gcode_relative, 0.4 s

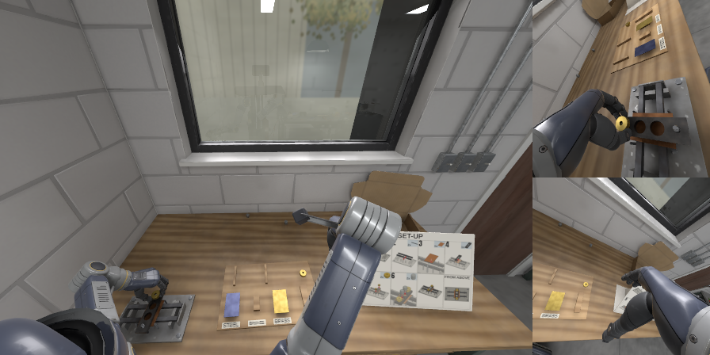R 465 -38 399, 0 0 -100, 100 0 0, 96, tips 15 -12 123, 21 106 124, 4 106 125, -13 107 122, -28 104 102. L 323 543 74, 1 1 -100, -78 63 0, 22, tips 16 -28 124, 24 -65 125, 6 -66 125, -10 -43 56, -22 -42 51. Base. Camera 117 30 803, 82 27 -51, 31 -95 0

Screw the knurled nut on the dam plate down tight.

T2 G91 G1 X0.0 Y0.5 Z-0.5 A-0.2 B0.5 C-44.6 S7.3
